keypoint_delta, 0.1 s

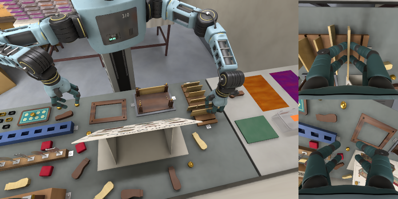R -353 510 347, 0 100 0, 88 0 48, 33, tips 19 -25 131, 19 25 131, -19 25 131, -19 -25 131. L 319 628 377, 0 100 0, 19 0 -98, 0, tips 18 8 130, 19 -7 130, -19 -7 130, -19 8 130. Base. Camera 691, 0 82 57, 100 1 0

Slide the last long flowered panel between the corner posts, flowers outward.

R500500500504500503496500498t500500500i500501500m500499499r500500500 L500480500t500473482i500539468m500538470r500463470 B500500500
